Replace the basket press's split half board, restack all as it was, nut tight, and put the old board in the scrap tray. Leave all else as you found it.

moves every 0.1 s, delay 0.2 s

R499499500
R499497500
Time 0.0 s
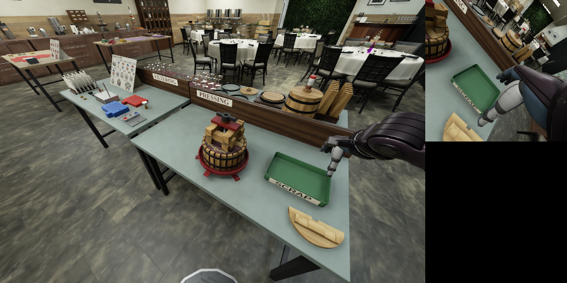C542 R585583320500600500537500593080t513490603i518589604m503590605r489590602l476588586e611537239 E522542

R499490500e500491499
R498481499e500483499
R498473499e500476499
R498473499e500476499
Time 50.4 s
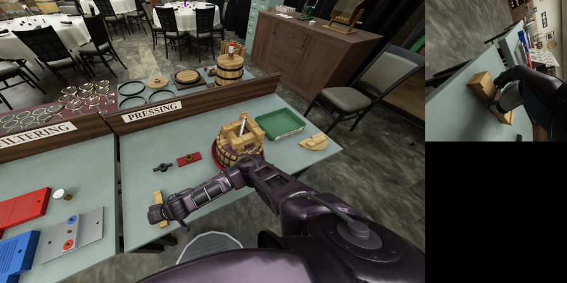C552 R445664282484592535409500460026t512518604i520557605m505557606r492536547l481535542e532604302 E486552

Rt501513498i499494499m500494498
R500500500499500499500t500499500i500499500m500499500
Rt500498500i500502500m500502500
R499500500t500497500i500505500m500504500
Rt500492500i500511500m500512500r500500501l500500501
Rt500491500i500511500m500511500r500497503l501498503
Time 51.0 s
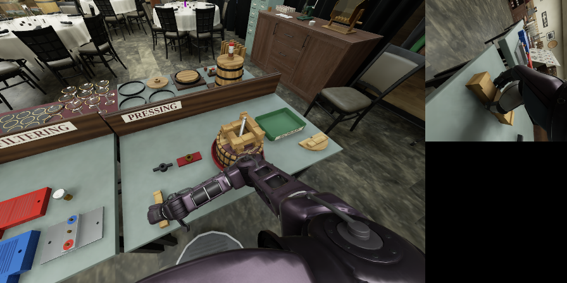C552 R446664282485593534409500460031t512515605i520559605m505559606r492536547l481535542e532603302 E486552

Rt500494500i500507500r500499505l500499503
Rt501499500l501498505
R500494499t501497500i500505500m500504500r500500502l500499503e499495503
R500481499501500501500i500504500r500500502e500490507
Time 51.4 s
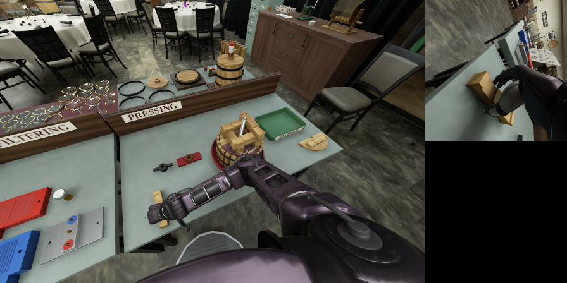C552 R445664282485593534409500460049t512508605i520569606m505570606r492534551l482534545e532603302 E486552

R503468502l500500501
R509459507r500500502l500500501
R518456514l500500501
R528456521r500500502l500500501
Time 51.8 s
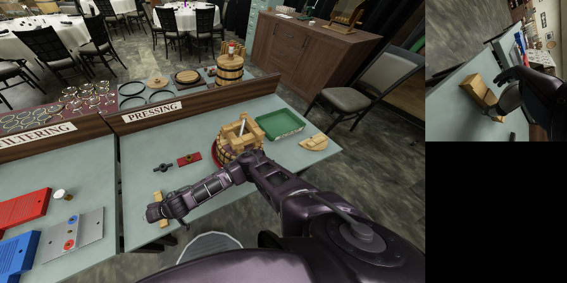C552 R447654283484592535409500460055t513505605i520573606m505573606r492534553l482533548e533598307 E486552

R535458526l501500501
R540460529
R541463530499500499500l501500501
R542465531
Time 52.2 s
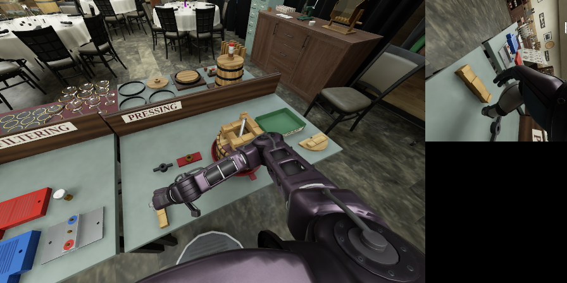C552 R459638292484592535409500460055t513505605i520573606m505573606r492534555l482533549e547585314 E486552

R542466532e548449503
R543467533
R543469533499500499500
R544471534
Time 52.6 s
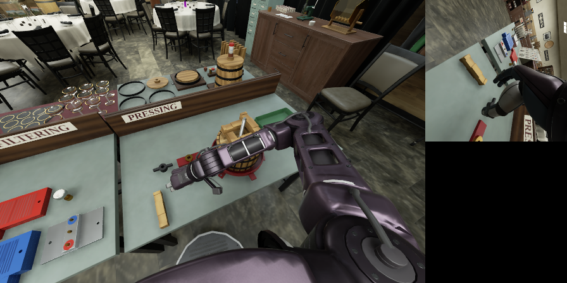C552 R475625304484593534409500459055t513505605i520573606m505573606r492534555l482533550e565567316 E486552

R545472534499500499500
R545473535499501499500
R546475535
R546476536
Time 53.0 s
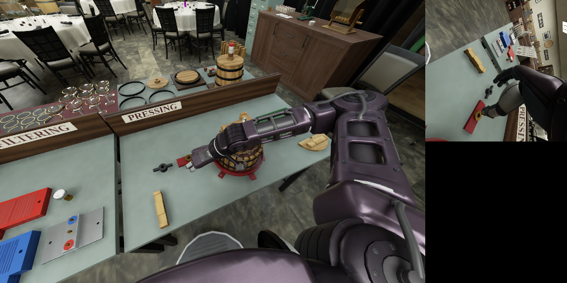C552 R490616316485593534409500459055t513505605i520573606m505573606r492534555l482533550e578553311 E486552

R546477535499500499500
R546478535499499500500
R547479535499499500500
R547481536
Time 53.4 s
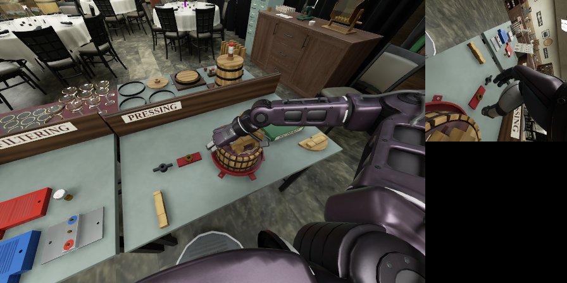C552 R508606330486593533408500461055t513505605i520573606m505573606r492534555l482533550e591547301 E486552

R548483537499500499500
R549487538e503498496
R547493537
R544500534
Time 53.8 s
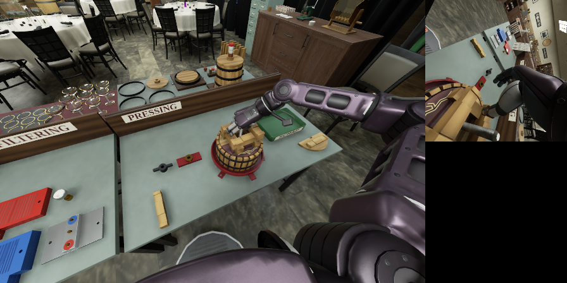C552 R527600344486594531408499460055t513505605i520573606m505573606r492534555l482533550e597548294 E486552

R536509528
R523518518
R509519508
R502512501
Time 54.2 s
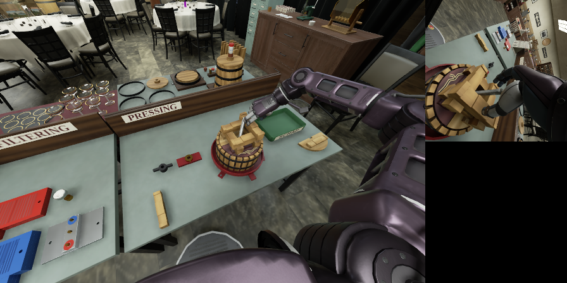C552 R543602357486594531408499460055t513505605i520573606m505573606r492534555l482533550e595549295 E486552

hold
hold
hold
hold
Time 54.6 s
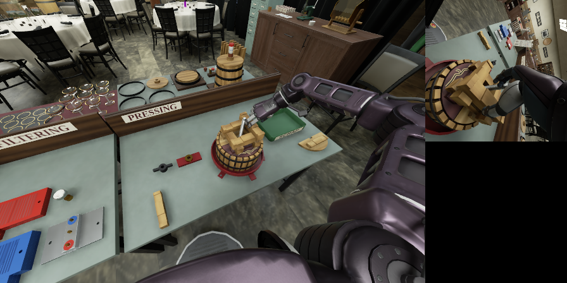C552 R544605357486594531408500460055t513505605i520573606m505573606r492534555l482533550e595550296 E486552

hold
hold
R498498499
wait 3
R499508499t500504500i500496500m500495500
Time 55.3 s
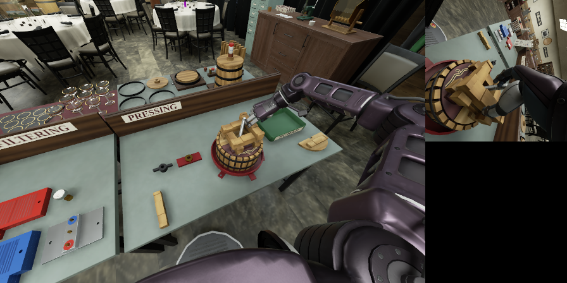C552 R544605357486594531408500460055t513505605i520573606m505573606r492534555l482533550e595550296 E486552

R500516498
R500521498i500496500m500495500
R500517499t500504500i500495500m500494500
R499510499m500494500
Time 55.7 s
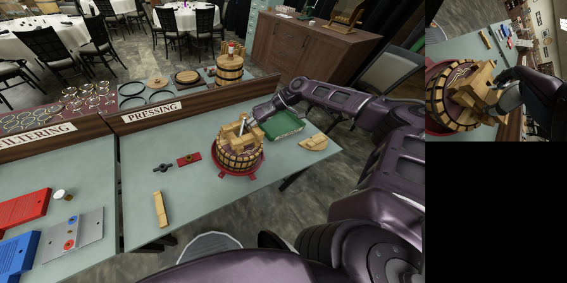C552 R544608357486594531408500460049t513508605i520570606m505569606r492534555l482533550e595551296 E486552

Rt500504500i500495500m500494500
R499500499t499504500i500495500m500494500
Rt499504500i500494500m500494500
Rt500504500i500494500m500494500
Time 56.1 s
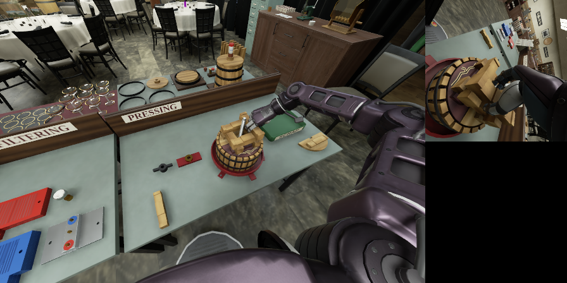C552 R544612357486594531408500460038t513512605i520564606m505562606r492534555l482533550e595553296 E486552

Rt500505500i500494500m500494500
Rt500505500i500494500
Rt500500499i500494500m500499499
Rt500505499i500497499m500496498
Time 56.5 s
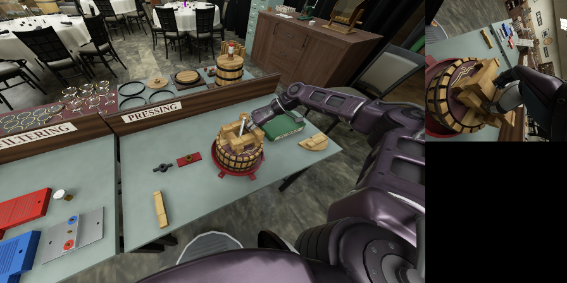C552 R544612357486594531408500460029t512515605i520557606m505557606r492534555l482533550e595553296 E486552

Rt501515497i499494498m500492497r500500499l500500499
Rt502525494i499491497m500488496r500500497l500500498
Rt503527492i498489496m499487495
Ri498488496l501500498
R499493499m499486494r500500498l501500498e501495501
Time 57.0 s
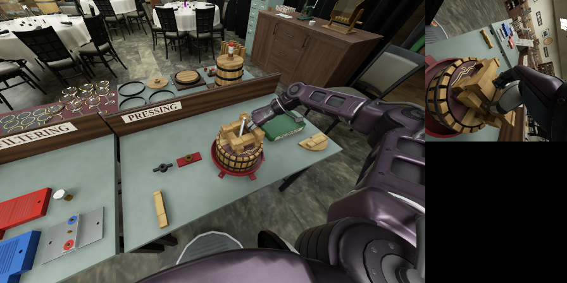C552 R544612357486594531408500460026t513517604i520556605m506556606r492534553l482533548e595553296 E486552

R499482499t502525493r500500498e501491499
R499470498r500500498l500500498
R498461497
R494454494r500500498l500500498
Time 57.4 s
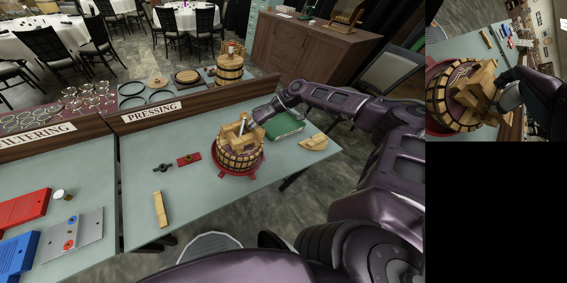C552 R544607357486594531408500460026t513517605i519556605m505556606r492534551l483533546e595550296 E486552

R487448488
R477452479
R466464470m500487495r500501498l500501499e505488492
R458483464e504490493
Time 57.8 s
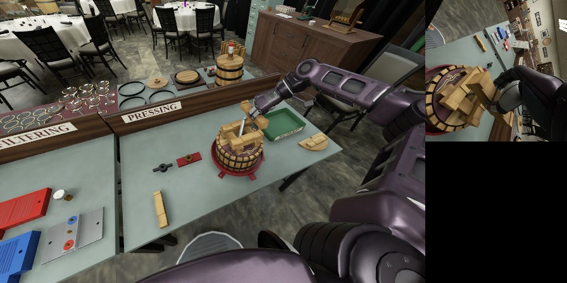C552 R541591354486594531408500460026t513517605i519556605m505556606r492534549l482533545e596547294 E486552

R454501461501499501500
R453516461
R454527463
R456534465500500501500m499486494r499501499l500501499
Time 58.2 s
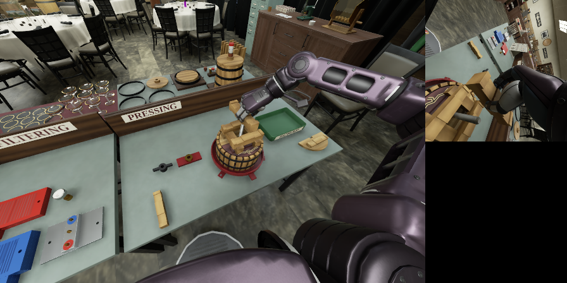C552 R524586340486594532409500460026t513517605i519556605m506556606r492535548l482534544e598543292 E486552

R458537466
R459539467501501500500
R460541468e477505524
R460542468501500501500e472506527
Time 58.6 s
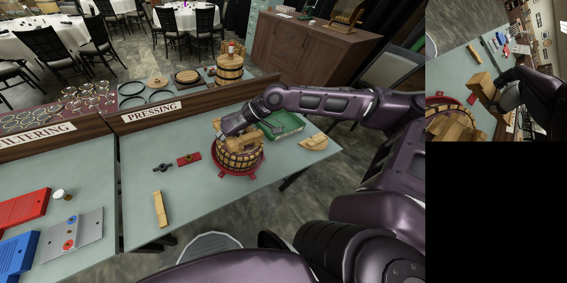C552 R508599327486593533408500460026t513517605i519556605m506556606r491535547l482535543e593545297 E486552

R460543467e469516528
R461543467
R461543467
R461543467501500501500
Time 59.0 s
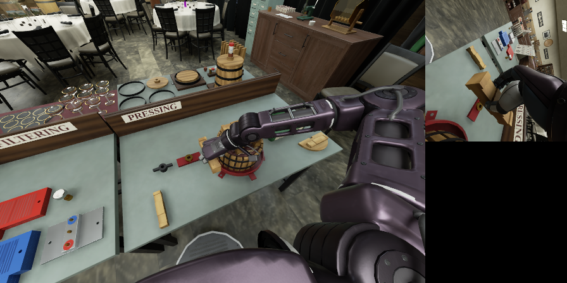C552 R494615315486593534408500460026t513517605i519556605m506556606r491535547l482535543e582550308 E486552

R461543467
R460543467
R460542468
R460542468501500500500
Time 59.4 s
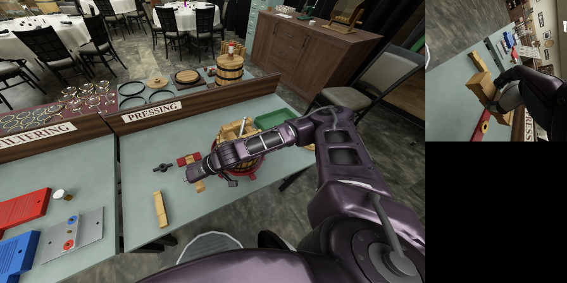C552 R480631303485593534408500460026t513517605i519556605m506556606r491535547l482535543e568570313 E486552

R460542468
R465537471
R472530476
R481520484
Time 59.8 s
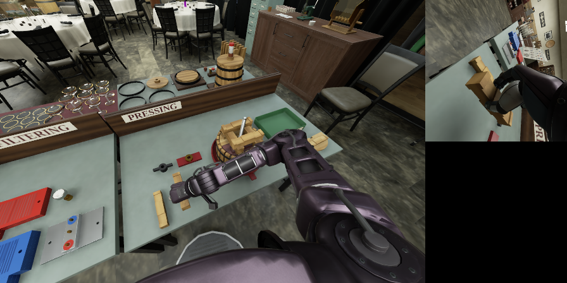C552 R465646292485593534408500460026t513517605i519556605m506556606r491535547l482535543e553589311 E486552

R491510492
hold
hold
hold
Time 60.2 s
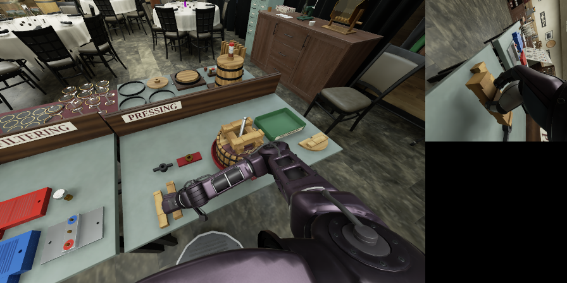C552 R461651288485593535408500460026t513517605i519556605m506556606r491535547l482535543e548595308 E486552

R499500499
hold
hold
R499501500
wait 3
